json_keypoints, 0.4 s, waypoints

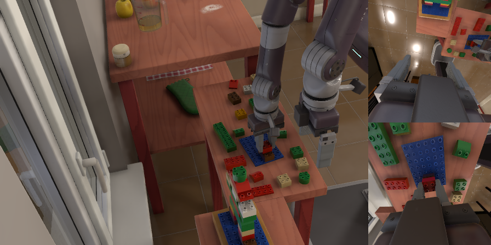R 378 39 810, 0 -1 -100, -99 -16 0, 30. L 350 310 1060, 0 0 -100, 0 -100 0, 94. Base. Camera 656 958 1759, -3 -75 -65, -98 15 -12
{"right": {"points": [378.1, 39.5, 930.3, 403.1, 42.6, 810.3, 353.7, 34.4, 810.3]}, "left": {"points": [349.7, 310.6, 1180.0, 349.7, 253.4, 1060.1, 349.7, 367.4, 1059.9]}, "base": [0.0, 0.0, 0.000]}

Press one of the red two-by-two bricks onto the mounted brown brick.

{"right": {"points": [377.2, 38.1, 923.7, 397.5, 41.4, 803.7, 357.3, 34.7, 803.7]}, "left": {"points": [351.7, 311.0, 1179.4, 351.6, 253.8, 1059.4, 351.6, 367.8, 1059.3]}, "base": [0.1, 0.1, 0.000]}
